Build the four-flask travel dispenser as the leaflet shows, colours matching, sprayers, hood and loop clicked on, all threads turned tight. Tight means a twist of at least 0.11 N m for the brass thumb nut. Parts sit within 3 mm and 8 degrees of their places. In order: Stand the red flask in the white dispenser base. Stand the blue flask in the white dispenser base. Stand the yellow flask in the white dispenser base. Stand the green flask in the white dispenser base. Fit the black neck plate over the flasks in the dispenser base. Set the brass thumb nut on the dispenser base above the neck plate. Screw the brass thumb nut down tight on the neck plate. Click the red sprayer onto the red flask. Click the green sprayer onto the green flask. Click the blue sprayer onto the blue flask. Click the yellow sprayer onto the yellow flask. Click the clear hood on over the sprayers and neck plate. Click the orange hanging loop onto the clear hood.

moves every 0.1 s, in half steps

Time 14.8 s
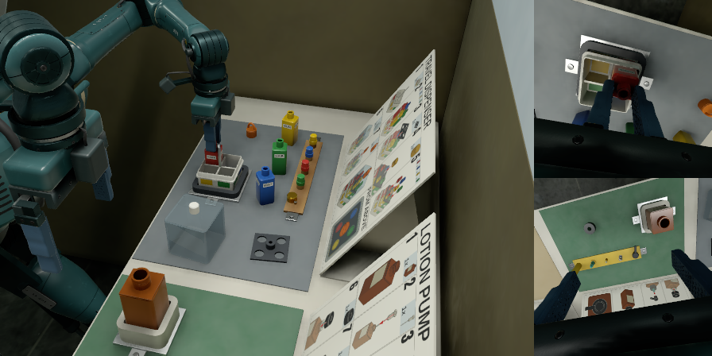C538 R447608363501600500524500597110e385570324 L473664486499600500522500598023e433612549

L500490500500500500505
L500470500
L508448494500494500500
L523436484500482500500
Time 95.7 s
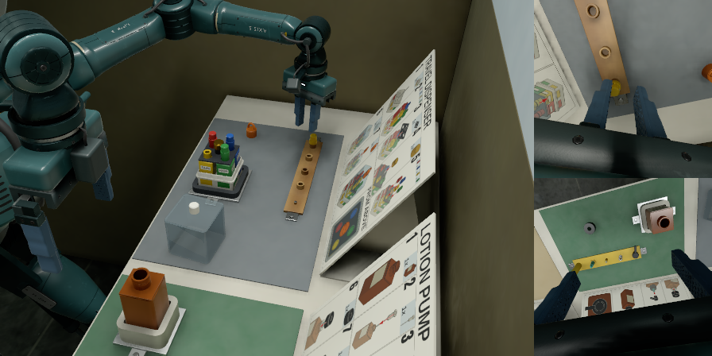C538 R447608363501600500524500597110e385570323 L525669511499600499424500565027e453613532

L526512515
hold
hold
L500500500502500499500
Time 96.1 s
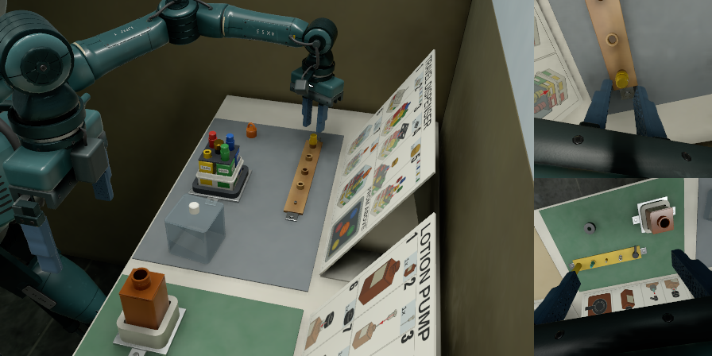C538 R447608363501600500524500597110e385570323 L528670513500600499424500565027e454614530

hold
L501504502
L501518502
L503536500
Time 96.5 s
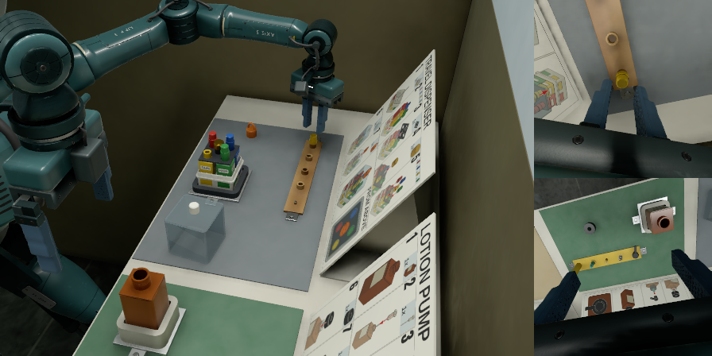C538 R447608363501600500524500597110e385570323 L528672514500600500424500565027e454614530

L503538500500502500500
L500528500
L500516500
L500506500
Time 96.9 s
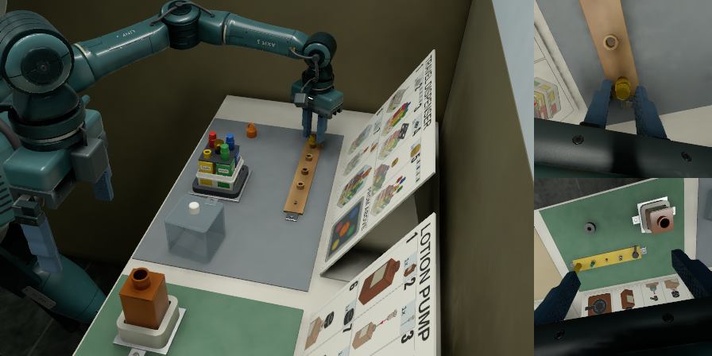C538 R447608363501600500524500597110e385570323 L528678514500600500425500566027e455617530

hold
L500498500500500500480
hold
L500500500
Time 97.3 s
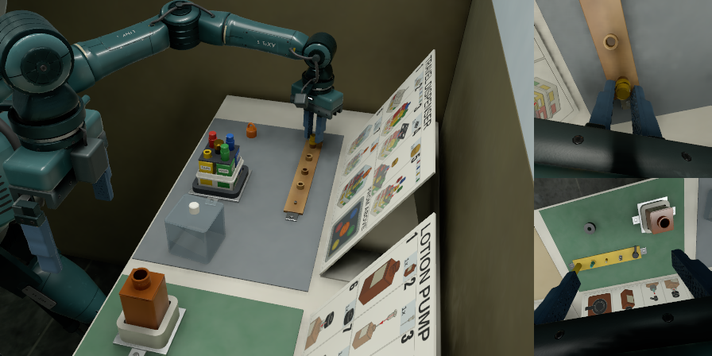C538 R447608363501600500524500597110e385570323 L528678514500600500425500566016e455617530

hold
hold
hold
L500496500
L499476498e494482499
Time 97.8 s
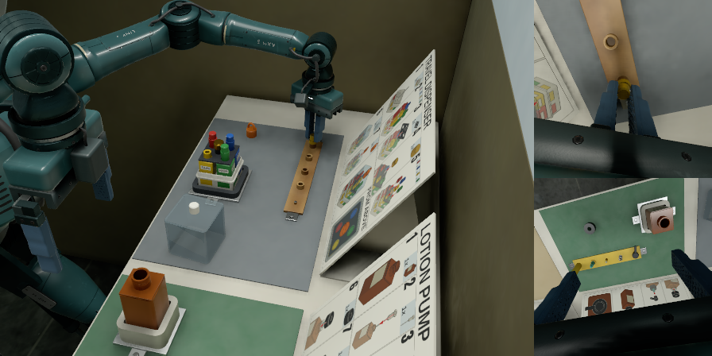C538 R447608363501600500524500597110e385570323 L528677514500600500425500566014e455617530

L495450497
L476426484
L456420472
L433434460
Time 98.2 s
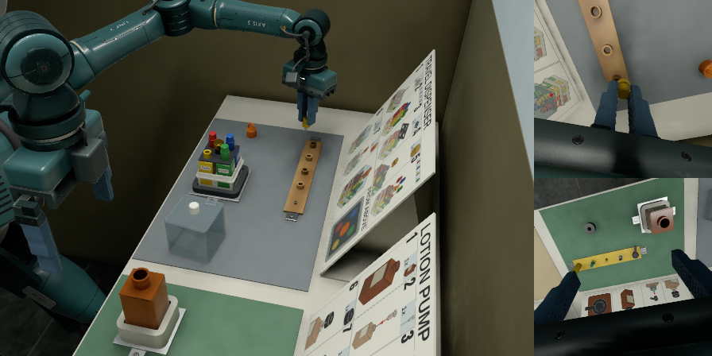C538 R447608363501600500524500597110e385570323 L522662509501600500425501566014e451610533

L418452449
L411462444
L407464442
L407464442
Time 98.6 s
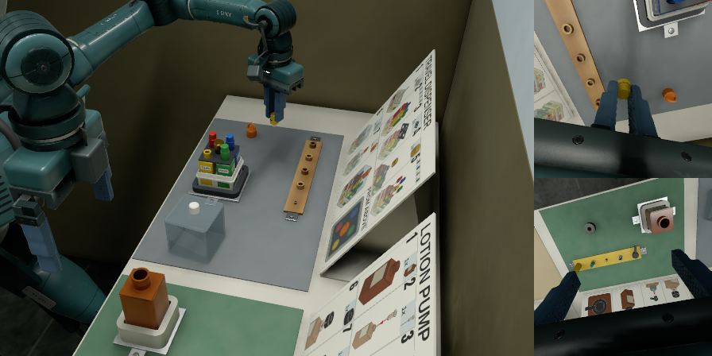C538 R447608363501600500524500597110e385570323 L503654497501600500425501566014e443608541

L407466442e473486517
L409466441
L407466442
L407472442
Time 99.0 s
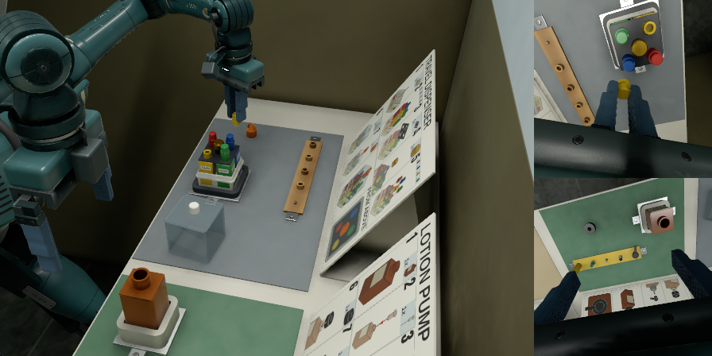C538 R447608363501600500524500597110e385570324 L483646485501600500425501566014e438606544

L411484444
L433508457
L460530474
L481526487
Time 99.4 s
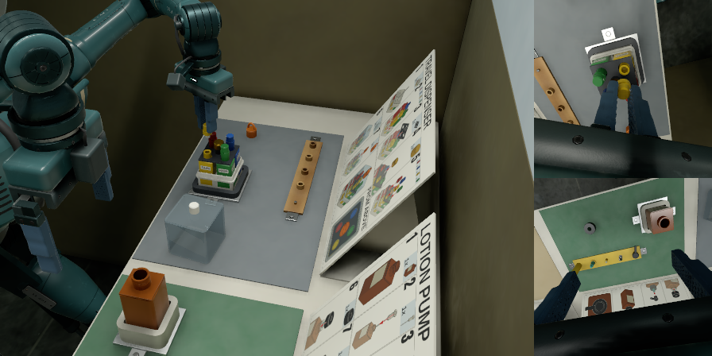C538 R447608363501600500524500597110e385570324 L471649477500600500425500566014e438605544

L493512495
hold
hold
L500512500
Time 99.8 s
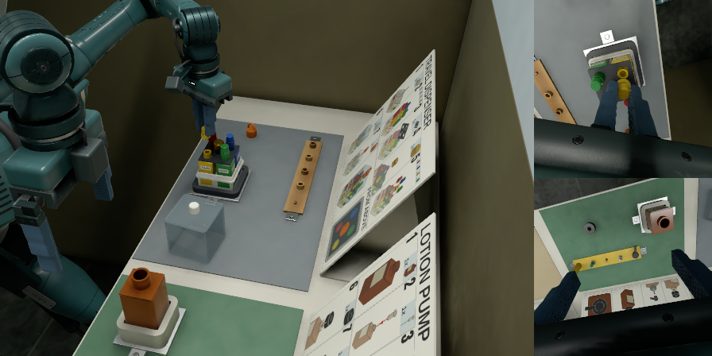C538 R447608363501600500524500597110e385570324 L471650477500600499425500566014e438605544

L500526500
L500528500
L500524500
L500520500
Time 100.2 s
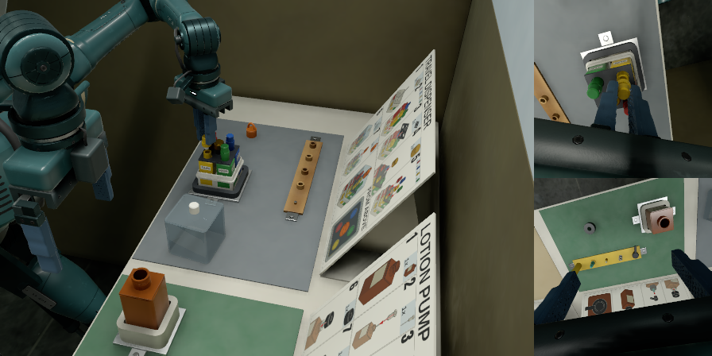C538 R447608363501600500524500597110e385570324 L471655477500600500425500566014e438607544

L500520500
L500520500e497498503
L500520500e497498503
L500518500499500498500
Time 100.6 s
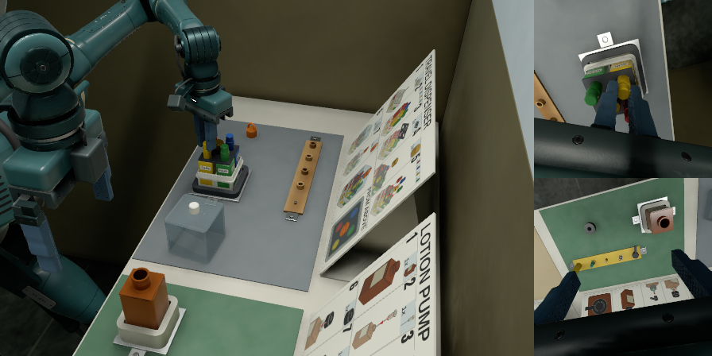C538 R446608363501600500524500597110e385570324 L471659477500600499425501566014e438608545

L500520500
hold
L500518500
hold
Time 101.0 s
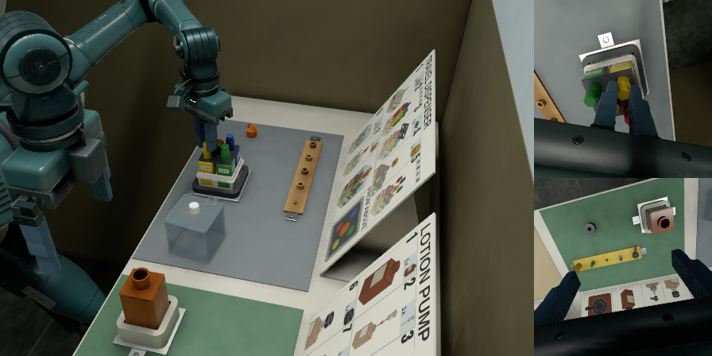C538 R446608363501600500524500597110e385570323 L471659477501600499425501566014e437608545

hold
hold
hold
L498516501
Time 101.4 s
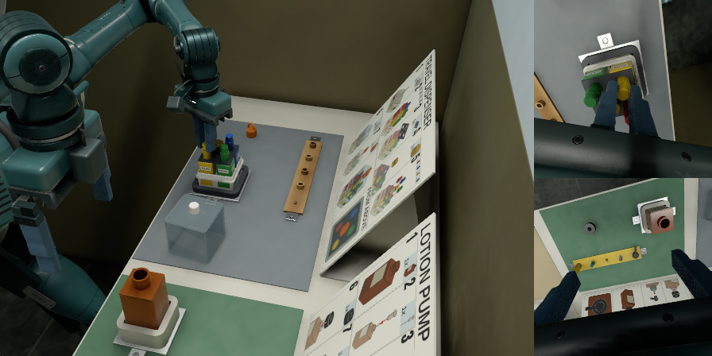C538 R446608363501600500524500597110e385570323 L471659477501600499425501566014e437608545

hold
hold
hold
L498508501
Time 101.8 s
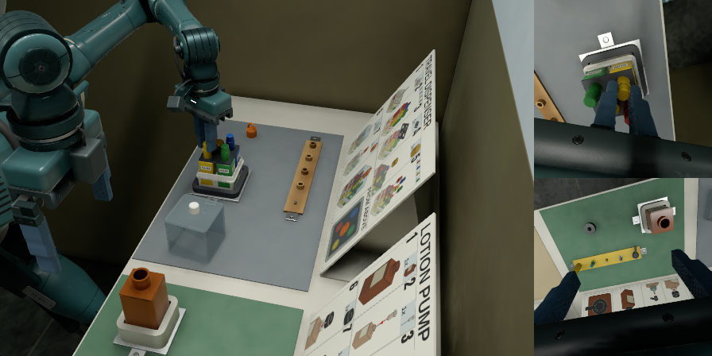C538 R446608363501600500524500597110e385570323 L471659477501600499425501566014e437608545

L498502501501500502510
L498500501501500502508
hold
hold
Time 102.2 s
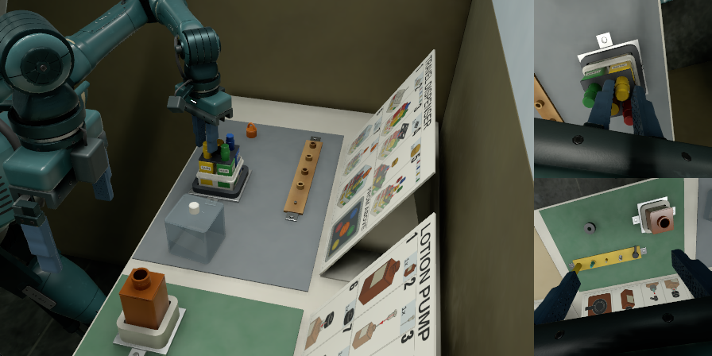C538 R447608363501600500524500597110e385570324 L471659477500600499425500566022e437608545

L502494499500498500508
L500474497
L499454490500498500500
L498456454502492499500
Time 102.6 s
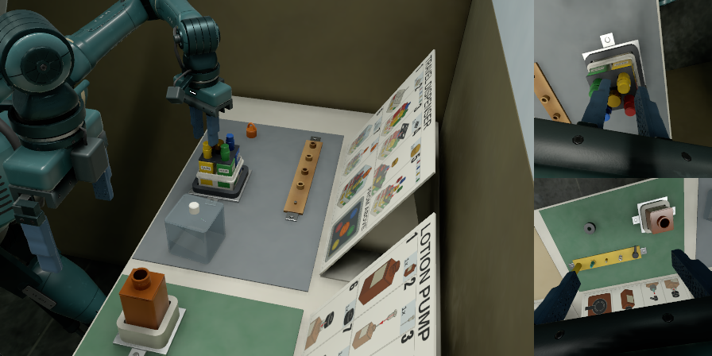C538 R447608363501600500524500597110e385570324 L471653475500600499423501564030e438606544

L495476416502484499500
L494498393500476500500e557448421
L493512389498474501500e555452413
L493518389500474500500
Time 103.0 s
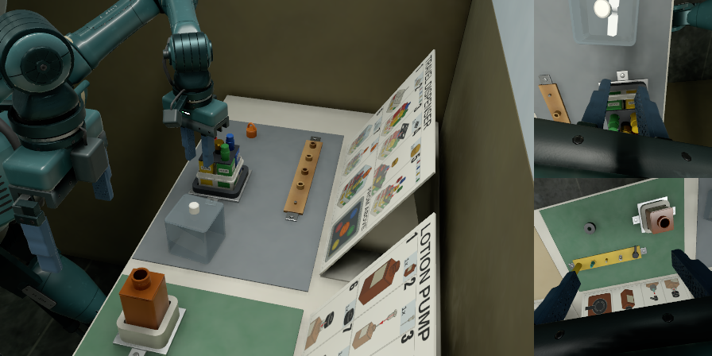C538 R447608363501600500524500597110e385570323 L469652453500600500414500550030e449596528

L494520390499476498500
L494516406499482498500
L495512429497488500500
L499506462
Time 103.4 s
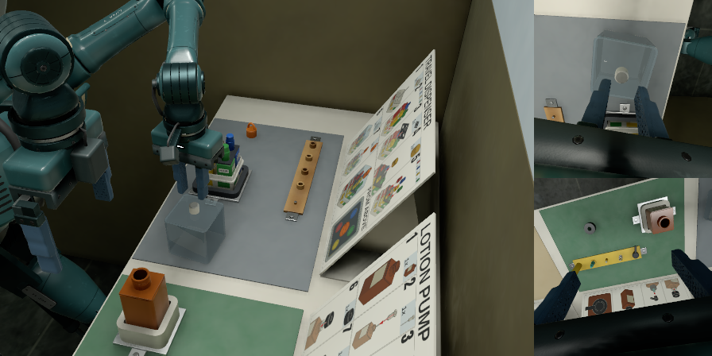C538 R447608363501600500524500597110e385570323 L468655435500600500408500540030e458592510

L500502487
hold
L500500500500500500500
hold
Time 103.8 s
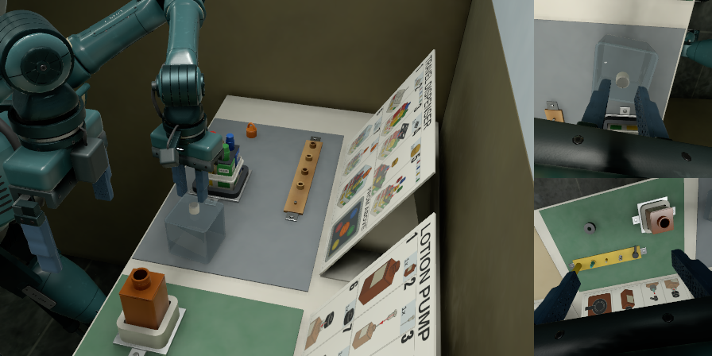C538 R447608363501600500524500597110e385570323 L468655434501600500408501540030e458592509

L500504500
L500522500e502502499
L501538502e505508496
L500538500
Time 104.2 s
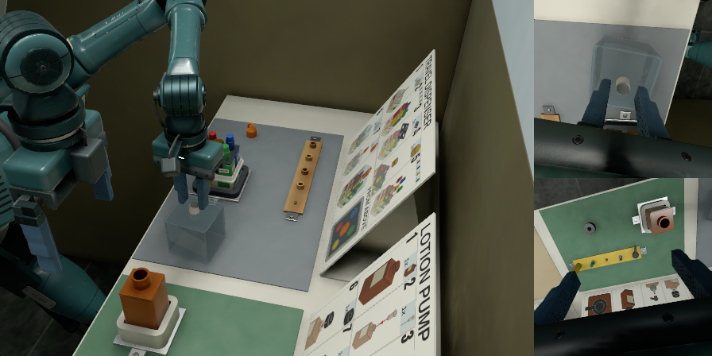C538 R447608363501600500524500597110e385570323 L469661434500600500408500540030e459592508

L500530500
L500516500
hold
L500500500
L500500500500500500478
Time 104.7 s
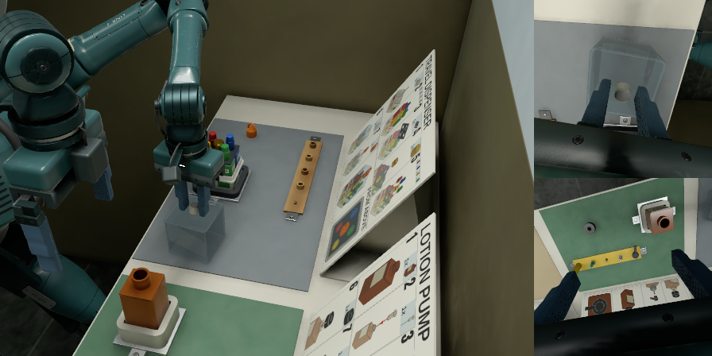C538 R447608363501600500524500597110e385570323 L469664434501600500408501540030e460594508

hold
hold
hold
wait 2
L500496500
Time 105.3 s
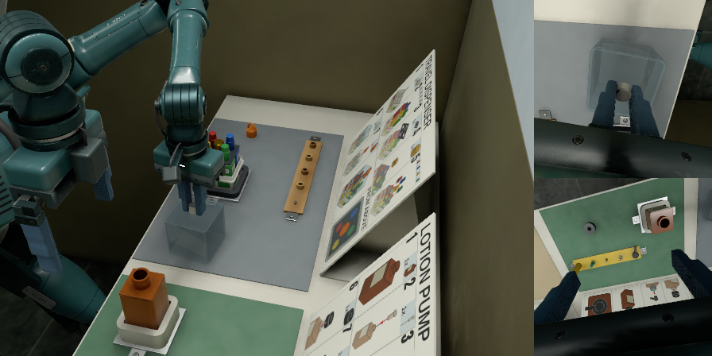C538 R447608363501600500524500597110e385570323 L469664434501600500408501540017e460594508

L500476500
L501452502500498500500
L503424510500496500500
L505408525500496500500
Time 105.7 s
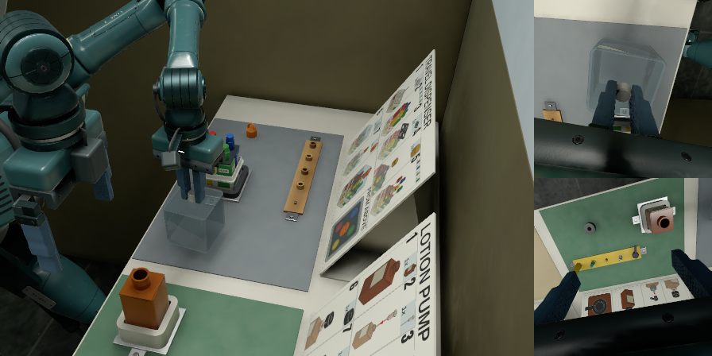C538 R447608363501600500524500597110e385570323 L469654435500600500408500538017e457591509

L508410548500496500500e465474542
L512424568500494500500
L515442584500492500500
L516452594501492502500
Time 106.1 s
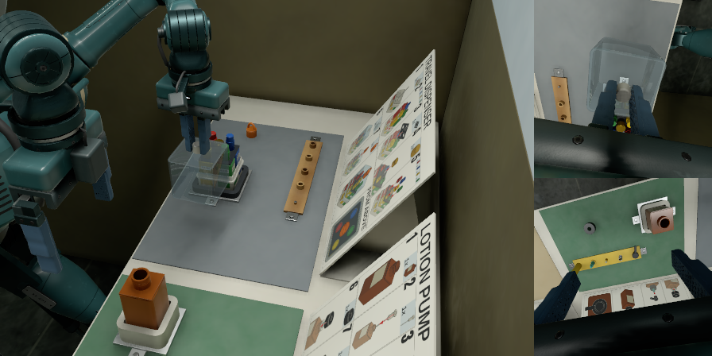C538 R447608363501600500524500597110e385570323 L471637449501600499406501534017e450589521

L517458598503494500500
L517460598502494499500e458516561
L518466600502494499500e458520559
L517478595500494500500e463526552
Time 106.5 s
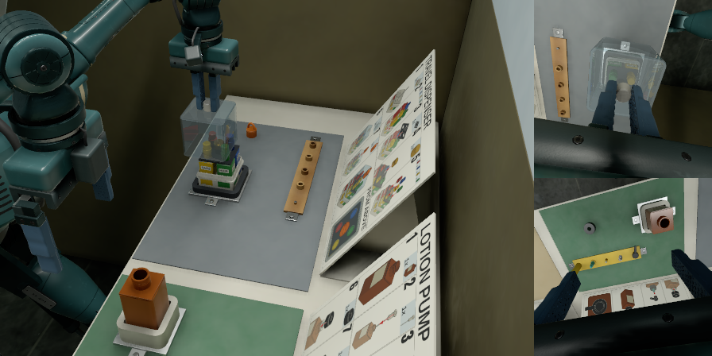C538 R447608363501600500524500597110e385570323 L474629470501600499405501530017e441593535

L513504572
L507526543503498500500
L504524517503498500500
hold
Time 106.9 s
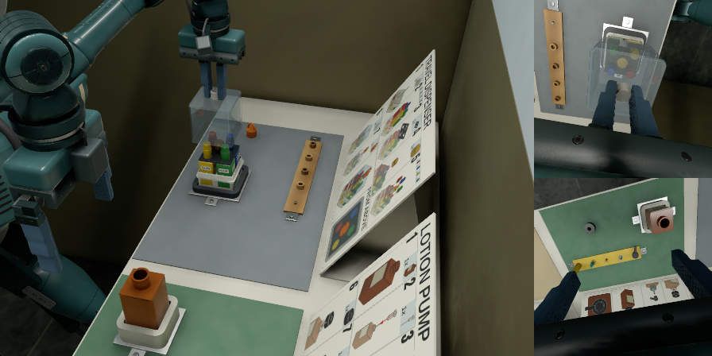C538 R447608363501600500524500597110e385570323 L476632480500600500404500528017e437598541

hold
L500500500
L500504500
L501526502
L501548502500498500500
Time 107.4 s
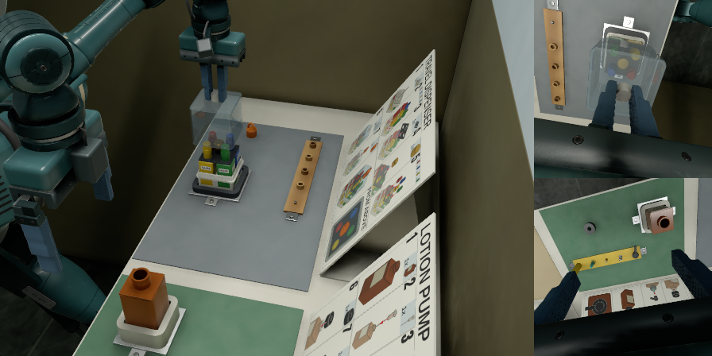C538 R447608363501600500524500597110e385570323 L477634480500600500404500528017e437599542

L500560500
L500558500
L500548500
L500538500
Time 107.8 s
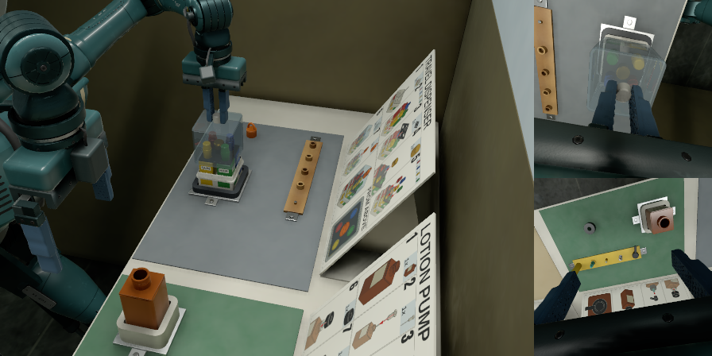C538 R447608363501600500524500597110e385570323 L477646481500600500404500527017e437604544

L499528498
L497522500
L498522501
L500524500e497502503
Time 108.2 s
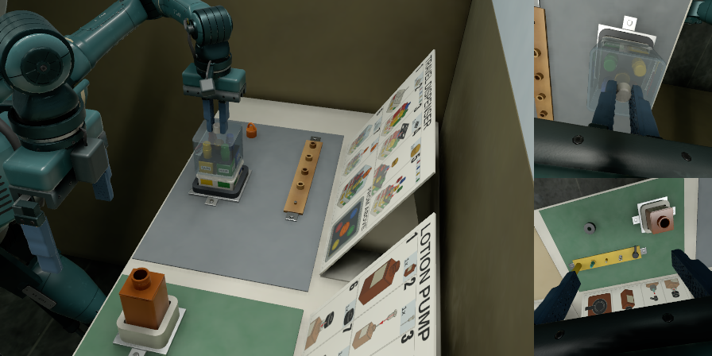C538 R447608363501600500524500597110e385570323 L476652481501600500404501527017e437606544

L500524500
L500524500
hold
L501524502
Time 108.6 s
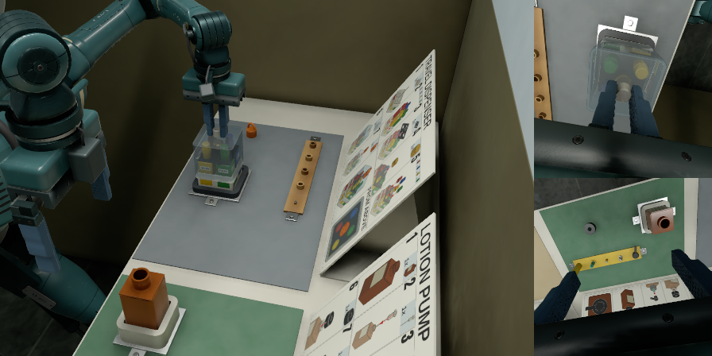C538 R446608363501600500524500597110e385570324 L476653480501600500404501527017e437606544

hold
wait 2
L501512502
L501502502498500501510
L500500500500500500508
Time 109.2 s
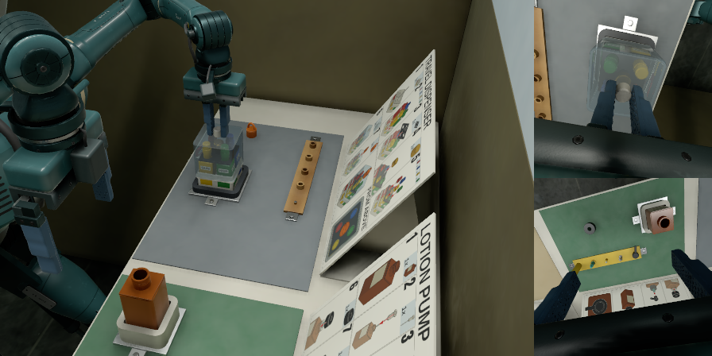C538 R447608363501600500524500597110e385570324 L477653481501600500404501527023e437606545

hold
hold
L500496500500500500510
L501478502
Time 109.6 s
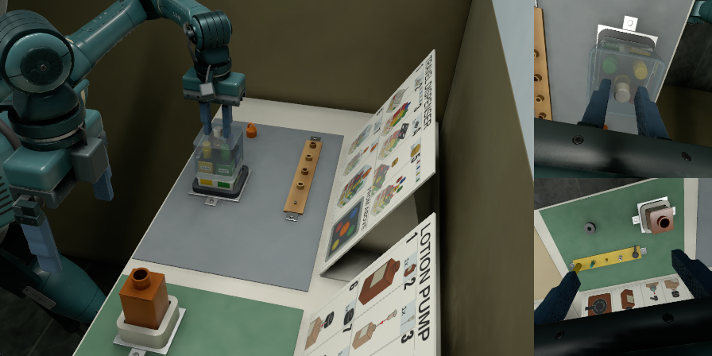C538 R447608363501600500524500597110e385570324 L476653481501600500404501527034e437606544

L504460505
L510458528
L518474553500498500500
L523508572
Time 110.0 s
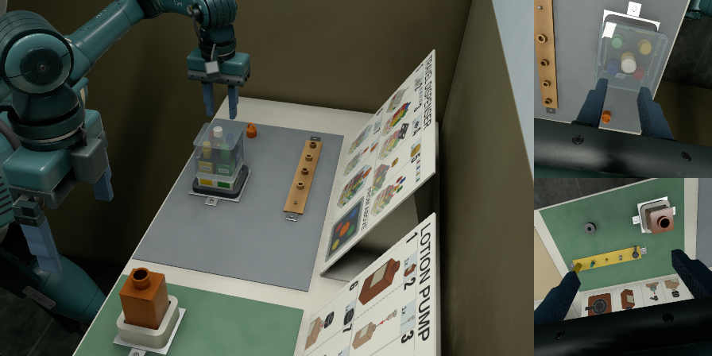C538 R447608363501600500524500597110e385570324 L479646488501600500404501526037e435606546

L527538579
L528554583501498502500e468540530
L527554582e468532524
L525552580500496500500
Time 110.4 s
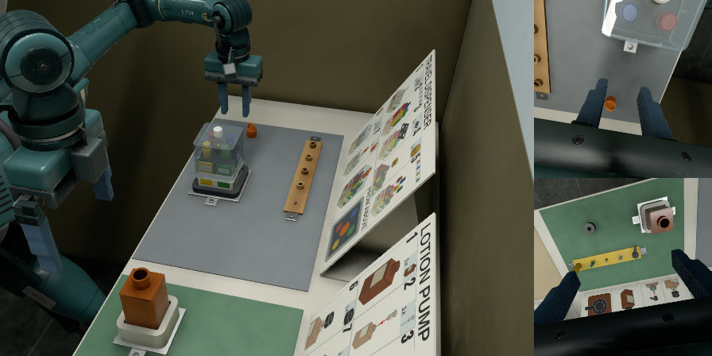C538 R447608363501600500524500597110e385570323 L485657506500600500403500525037e428614552

L528554581
L528554581500498500500
L526552578
L520542564
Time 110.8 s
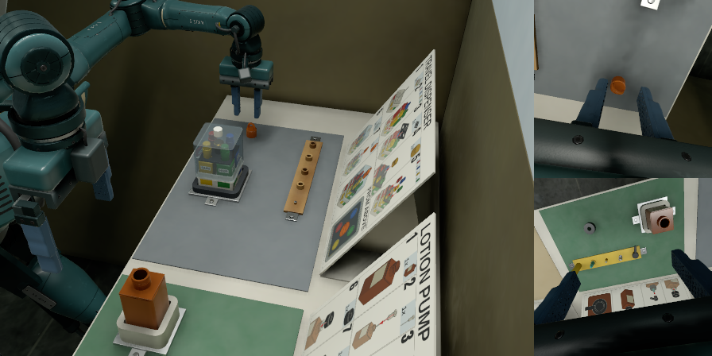C538 R447608363501600500524500597110e385570323 L490668523500600499403500524037e423621555

L516530547
L511516525502498499500
hold
hold
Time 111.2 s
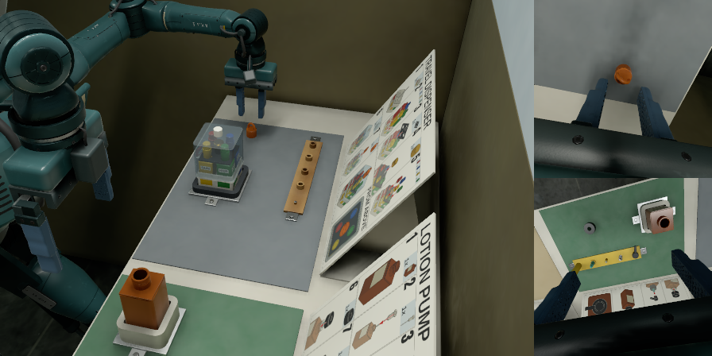C538 R447608363501600500524500597110e385570323 L492671527500600500403500523037e422622556

L499498498
L499502498
L500516500
L500534500
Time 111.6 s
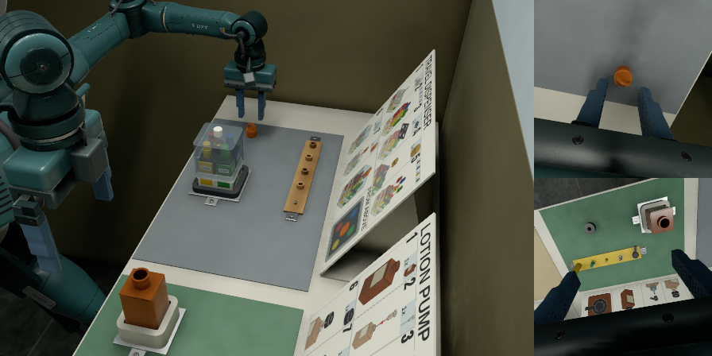C538 R447608363501600500524500597110e385570324 L492673527501600500403501523037e422623556

L500548500
L500552500
L500542500
L500528500
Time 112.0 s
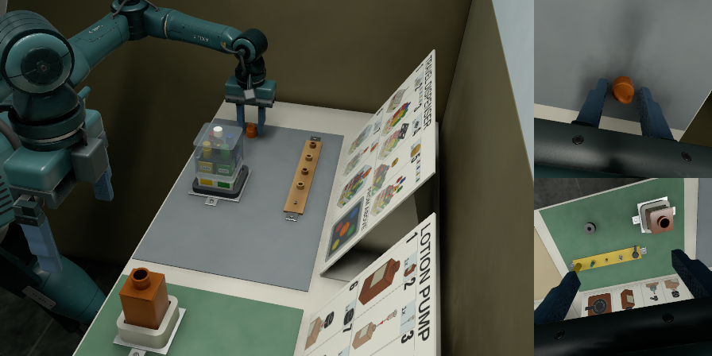C538 R447608363501600500524500597110e385570324 L492682527500600500403500523037e422624556

hold
L500504500
hold
L500500500498500501477
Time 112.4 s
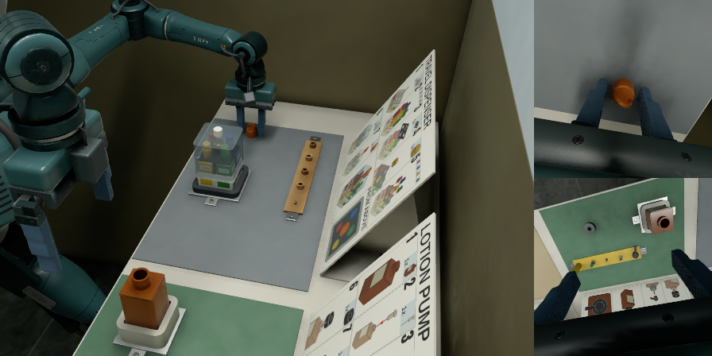C538 R447608363501600500524500597110e385570324 L492684527501600500403501523035e422624556

hold
hold
hold
hold
hold
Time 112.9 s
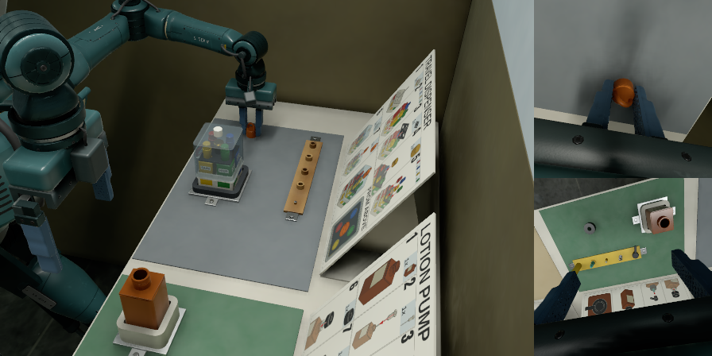C538 R447608363501600500524500597110e385570324 L492683527500600499403500523024e422624556

L499488498502504499500
L498464494502508499500
L494444484500516500500
L489436465500528500500
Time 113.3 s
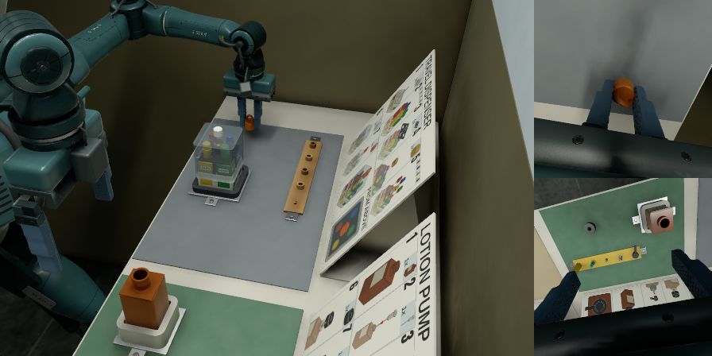C538 R447608363501600500524500597110e385570324 L491675525501600500405501531024e422623556

L484440453500536500500
L483448449500538500500
L483458452500538503500e512478493
L486460455501538502500
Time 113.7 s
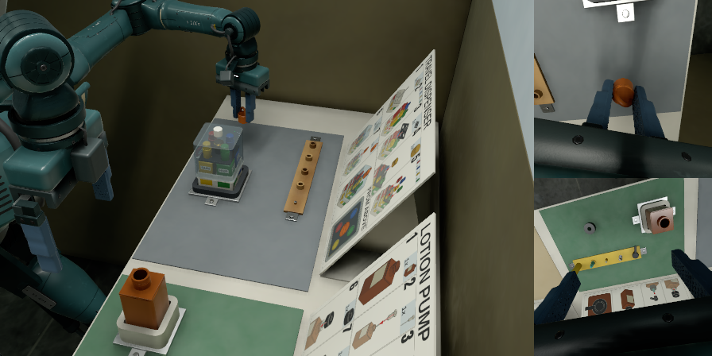C538 R447608363501600500524500597110e385570324 L488664514500600500418500557024e424620555

L487462456500538500500
L484464456500538500500
L485466458500538500500
L485464458498538501500
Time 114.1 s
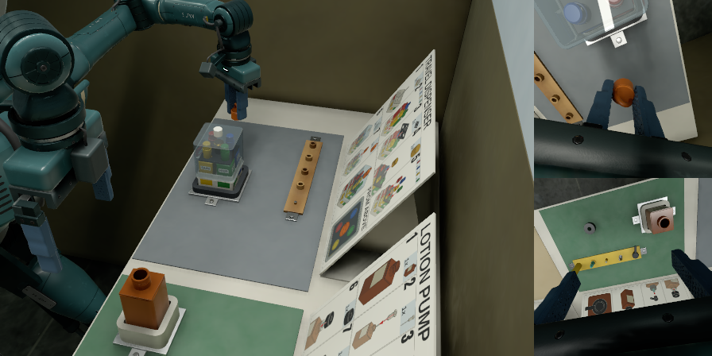C538 R447608363501600500524500597110e385570323 L484657505501600500437500578024e427616553

L487464459498538501500
L485464458500538500500
L486464455500538500500
L484462453500538500500e517464480
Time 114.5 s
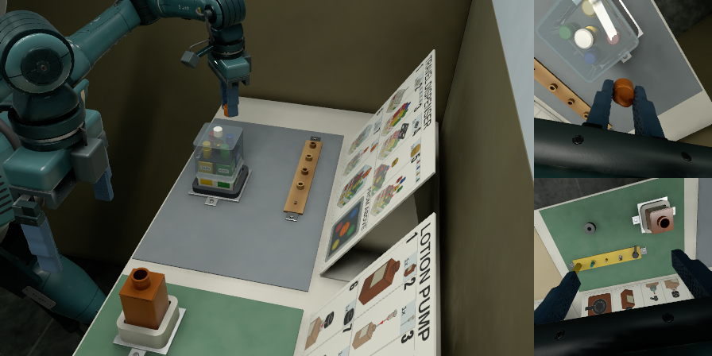C538 R447608363501600500524500597110e385570323 L481649495500600500461500592024e431612550

L485458450500538500500e519464479
L482454444500536500500e524466475
L481464443501534502500e525468474
L483480449500526500500e519472476
